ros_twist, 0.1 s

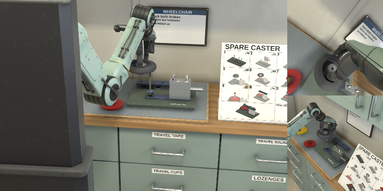R 696 -181 1070, 0 0 -100, 100 -4 0, 71, tips 19 9 149, 31 98 150, 8 98 150, -13 51 67. Base. Camera -1099 -354 1788, 90 8 -43, 9 -100 0

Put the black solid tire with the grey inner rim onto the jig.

twist: {linear: {x: -0.029, y: -0.105, z: 0.006}, angular: {x: 0.00, y: 0.00, z: 0.00}}
gripper: {position: 0.056}
thumb: {thumb_x: 0.000, thumb_y: 0.000, thumb_z: 0.000}
index: {index_x: 0.000, index_y: 0.000, index_z: 0.000}
middle: {middle_x: 0.000, middle_y: 0.000, middle_z: 0.000}
ring: {ring_x: 0.000, ring_y: 0.000, ring_z: 0.000}
cmd_vel: {linear: {x: 0.000, y: 0.000}, angular: {z: 0.00}}
